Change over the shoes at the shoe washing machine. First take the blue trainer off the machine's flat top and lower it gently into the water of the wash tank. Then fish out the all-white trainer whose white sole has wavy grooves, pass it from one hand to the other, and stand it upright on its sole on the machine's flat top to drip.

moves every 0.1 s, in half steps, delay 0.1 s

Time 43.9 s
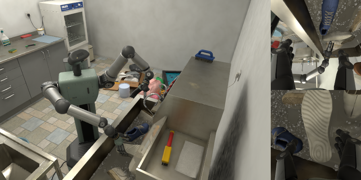C532 R489780491551585514468533411114t500434646i523565647m500565647r477565647e383688498 L514729579458577453568493427126t500576645i523426647m500426647r477426646e491622587

R510548508
R512542507
R511536505e514548514
R508524504e514538510
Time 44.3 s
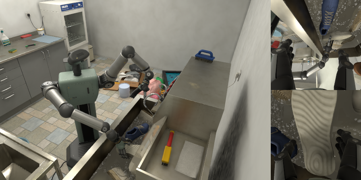C532 R491790492551585514469533411117t500432645i523567646m500567646r477567647e386695500 L514729579458577453568493427126t500576645i523426647m500426647r477426646e491622587

R501514502
hold
hold
hold
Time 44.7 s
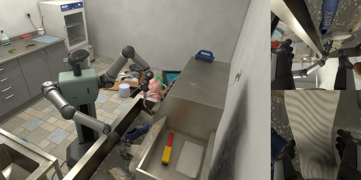C532 R492794492551585513469533411118t500431645i523567646m500567646r477567647e388700501 L514729579458577453568493427126t500576645i523426647m500426647r477426646e491622587

hold
hold
R497496502
R495494503
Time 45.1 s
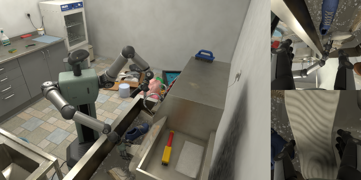C532 R492794492551585513468533411118t500431645i523567646m500567646r477567647e388700501 L514729579458577453568493427126t500576645i523426647m500426647r477426646e491622587

hold
hold
hold
Rt500505500i500496500m500496500r500497500
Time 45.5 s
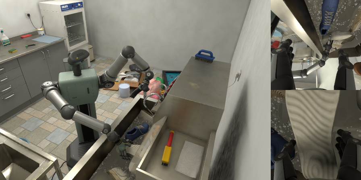C532 R492793493551585513468533411118t500431645i523567646m500567646r477567647e387699501 L514729579458577453568493427126t500576645i523426647m500426647r477426646e491622587

Rt500507500i500494500m500495500r500496500
R498498501m500495500
Ri500495500m500495500r500496500
Ri500495500m500495500r500496499
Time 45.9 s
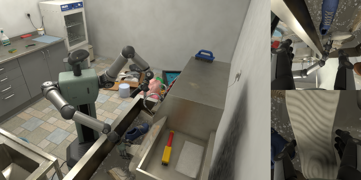C532 R492793493551585513468533411106t500438645i523561646m500562647r477563647e387699501 L514729579458577453568493427126t500576645i523426647m500426647r477426646e491622587

Rt500501500i500495500m500495500
Rt500502500i500495500m500495500r500496500
Rt500503500i500495500m500495500r500495500
Rt500504500i500494500m500494500r500494500
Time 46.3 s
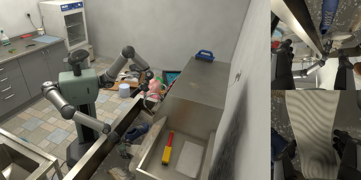C532 R492793493551585513468533411099t500439645i523556646m500556646r477559646e387699501 L514729579458577453568493427126t500576645i523426647m500426647r477426646e491622587

Rt500504500i500494500m500494500r500495500
Rt500504500i500494500m500494500r500495500
Rt500504500i500494500m500494500r500494500
Rt500504500i500494500m500499500r500499500
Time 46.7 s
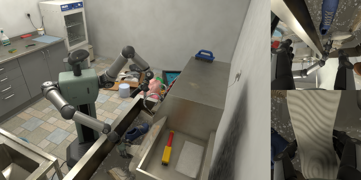C532 R492794492551585513468533411089t500443645i523549646m500550646r477553646e387699501 L514729579458577453568493427126t500576645i523426647m500426647r477426646e491622587

Rt500504500i500494500m500501500r500502500
Rt500505500i500499500
Rt500505500
Rt500507500i500496500m500495500r500495500
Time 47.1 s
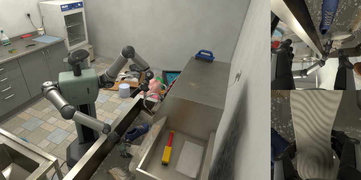C532 R492794492551585513468533411085t500447645i523547646m500550646r477553646e387699501 L514729579458577453568493427126t500576645i523426647m500426647r477426646e491622587

Rt500521499i500487500m500487500r500487500
Rt500534495i500479498m500480499r500479499
Rt500537493i500477497m500478498r500479499
Rt500536493i500477497
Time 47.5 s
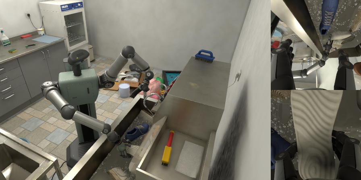C532 R492794492551585513468533411077t500452645i523546647m500547647r477548647e387699501 L514729579458577453568493427126t500576645i523426647m500426647r477426646e491622587

Rt500535492i500477497m500479497r500480498
hold
Rt500532493
hold
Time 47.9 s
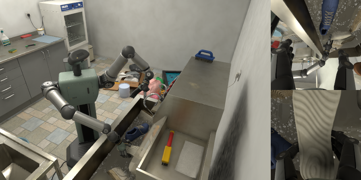C532 R492794493551585513468533411070t500457644i523544647m500544646r477546647e387699501 L514729579458577453568493427126t500576645i523426647m500426647r477426646e491622587

hold
R497470502
R497440502499496496500
R497420502497488485500t500535491i500474496m500476497r500477497
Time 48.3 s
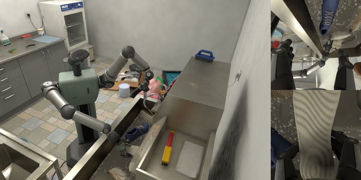C532 R492792493551585513468533411070t500457644i523544647m500544646r477546647e387698501 L514729578458577453568493427126t500576645i523426647m500426647r477426646e491622587

R493416504497480473500
R492422506496472465500
R489434505496466457500 L495498496
R483440504496464455500 L494498477496502501500
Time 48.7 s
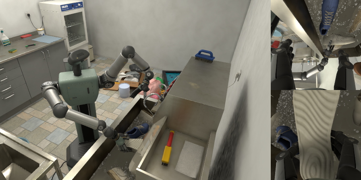C532 R492775494562576519487534407069t500457644i523543647m500544646r477545646e376690493 L514729579458577453568493427126t500576645i523426647m500426647r477426646e491622587

R474438501495464453500 L493498454492502503500
R464436497493464454500 L490498435488502503500
R457434497493462454500e446506481 L484496422483502504500
R455434497496464455500e459504486 L476490410480504506500
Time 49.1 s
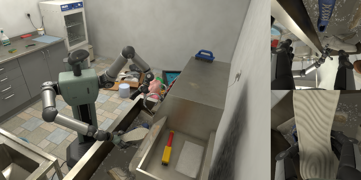C532 R486760494578550538528526408069t500457644i523543647m500544646r477545646e359692485 L512728567455573449567489426126t500576645i523426647m500426647r477426646e492622587

R456434496496464455500e473510492 L470484402479504509500
R461438495496466457500e487518494 L466478402481502511500
R463442496496470462500e495522496 L463474409482502509500
R464448497497472466500e498530501 L462472417482502509500
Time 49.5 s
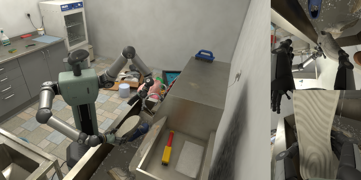C532 R477746493577527557557509418069t500457644i523543647m500543646r477545646e354693484 L506725545449562440566483426126t500576645i523426647m500426647r477426646e493623587

R467448498497474466500e506534501 L460468426482504509500
R473456499497476471500e512540504 L461470437485504510500
R477462501498480475500e514540507 L464472447487502509500
R480466499500484478500e517540508 L466472453487502509500
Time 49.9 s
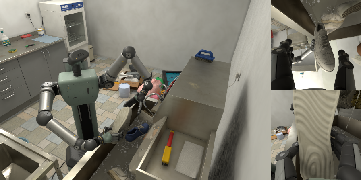C532 R470736493569513571572492431069t500457644i523543647m500543646r477545646e355700484 L498718529443551435565480427126t500576645i523426647m500426647r477426646e493623588

R483472499499486481500e520540508 L467472462489502509500
R489484502 L472476468493502507500
L475480473492500506500
R497494502 L484486487495500503500
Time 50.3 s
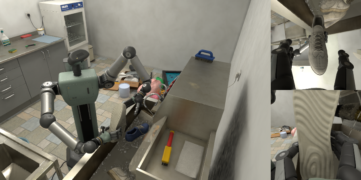C532 R468732493565507576576484437069t500457644i523543647m500543646r477545646e357703485 L492713520439543433565478427126t500576645i523426647m500426647r477426646e493623588

hold
hold
hold
hold
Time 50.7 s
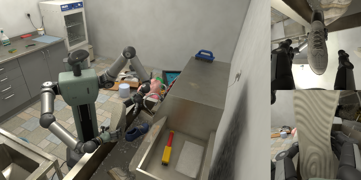C532 R468732493565507576576484437069t500457644i523543647m500543646r477545646e357703485 L491712519439541432565478427126t500576645i523426647m500426647r477426646e493623588

hold
R496498505
hold
R497496502
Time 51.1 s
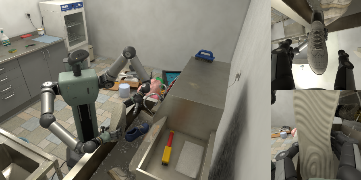C532 R468732493565507576576484437069t500457644i523543647m500543646r477545646e357703485 L491712519439541432565478427126t500576645i523426647m500426647r477426646e494623588

hold
hold
L488506482502500506500t500498500i500502500m500502500r500502500
L476516463502500511500t500497502m500502501r500502501e525522481
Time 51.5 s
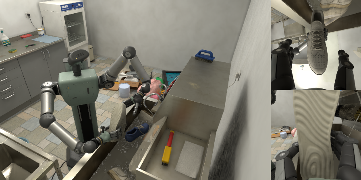C532 R468732493565507576576484437069t500457644i523543647m500543646r477545646e357703485 L491712519439541432565478427126t500576645i523426647m500426647r477426646e494623588

L467522455503502512500t500488504i500506502m500506502r500507502
L464522454504500509500t500498500i500501500m500501500r500501500
L461520459502500506500t500492502i500504501m500504501r500504501
L459518465t500485503i500508502m500508502r500508502
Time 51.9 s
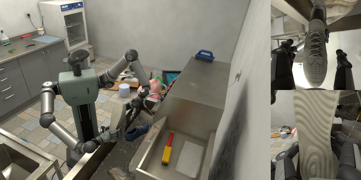C532 R468732493565507576576484437069t500457644i523543647m500543646r477545646e357703485 L484717508435537434566486427122t500569647i523430648m500430648r477430648e498629580

L466516470t500503498i500499499m500498499r500499499
L469514475t500496500i500502500m500502500r500502500
L474510479t500511496i500494498m500495498r500494498
L480508484i500496499
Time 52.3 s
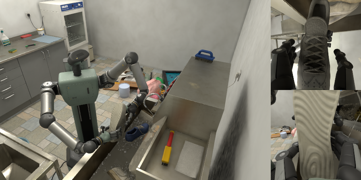C532 R468732493565507576576484437069t500457644i523543647m500543646r477545646e357703485 L478721502434536434566486426116t500565648i523433648m500432648r477433648e498630575

L487504492
hold
hold
hold
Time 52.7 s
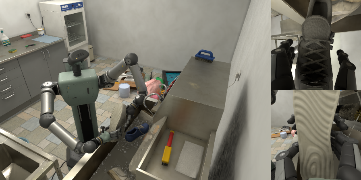C532 R468732493565507576576484437069t500457644i523543647m500543646r477545646e357703485 L475722500434536434566486427125t500572645i523429647m500429647r477429647e497631573

hold
hold
Lt500496500i500503500m500503500r500503500
Lt500495500i500504500m500504500r500505500
